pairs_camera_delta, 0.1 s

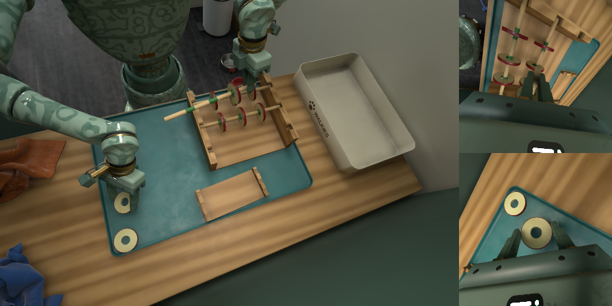R -301 137 635, -22 80 55, -91 -38 19, 61. L 56 -198 656, 1 54 84, 50 72 -47, 10. Base. Camera 1527, 12 -34 -93

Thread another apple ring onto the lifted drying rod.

R: position x=+11 y=-23 z=-11 rotation rx=+4.5 ry=+8.7 rz=-3.1 grip=-1 | L: position x=+0 y=+0 z=+0 grip=-10 | base forward=+0 left=+0 turn_left=+0.0
